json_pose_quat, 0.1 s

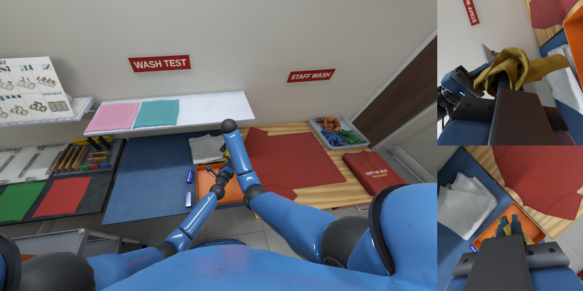R 627 -167 1089, 26 -28 -92, -55 -83 10, 10. L 555 -127 1053, 89 -45 -12, 12 46 -88, 7. Base. Head -6 52. Camera 105 -8 1761, 61 -7 -79, -11 -99 0
{"right": {"position": [0.627, -0.167, 1.089], "rotation": [0.101, 0.941, -0.274, 0.169], "gripper": 0.010}, "left": {"position": [0.555, -0.127, 1.053], "rotation": [0.474, -0.228, 0.712, -0.466], "gripper": 0.007}, "base": [0.000, 0.000, 0.000], "head": [-0.106, 0.906]}

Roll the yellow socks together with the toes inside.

{"right": {"position": [0.630, -0.167, 1.104], "rotation": [0.098, 0.938, -0.275, 0.186], "gripper": 0.005}, "left": {"position": [0.556, -0.128, 1.060], "rotation": [0.438, -0.275, 0.695, -0.499], "gripper": 0.000}, "head": [-0.105, 0.908]}
